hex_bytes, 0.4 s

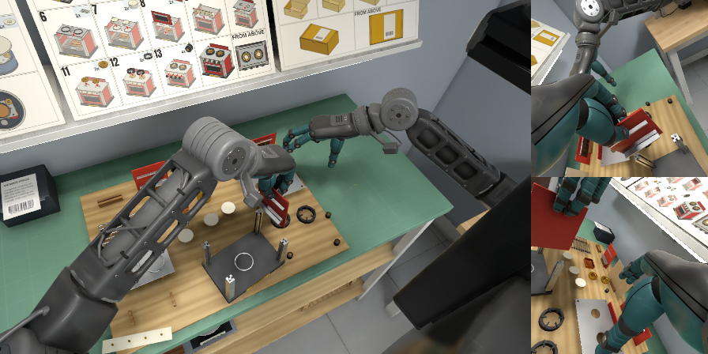R 157 601 538, -26 96 3, -96 -26 12, 96, tips 15 -12 123, 23 106 124, 6 106 125, -10 40 66. L 64 550 393, 6 100 5, -77 8 -64, 0, tips 15 -39 125, 24 -55 126, 6 -54 126, -10 -41 61. Base. Camera 798, 7 79 61, 100 -9 0

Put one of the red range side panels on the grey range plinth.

80080080080080080000080080080080080080080080080080080080083B7D186680580A859FFF800800800800800800800800800800800800800800800
